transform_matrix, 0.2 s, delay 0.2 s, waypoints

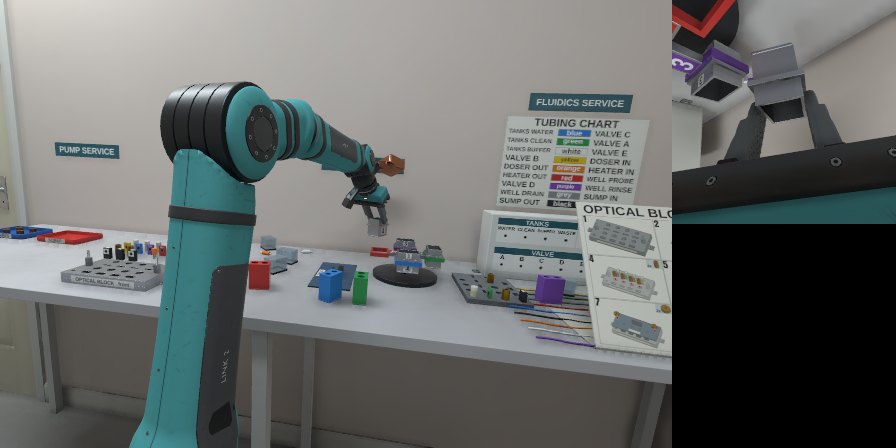R 710 -416 157, 43 -43 -79, 71 70 0, 39. Base. Camera -320 -126 312, 97 -15 -17, -14 -99 5
matrix: -0.555 0.710 0.434 0.710 0.563 0.705 -0.432 -0.416 -0.612 0.004 -0.791 0.157; gripper: 0.039
base: 0.000 0.000 0.000

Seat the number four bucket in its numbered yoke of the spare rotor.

matrix: -0.745 0.327 0.581 0.618 0.261 0.945 -0.197 -0.405 -0.613 0.005 -0.790 0.150; gripper: 0.034
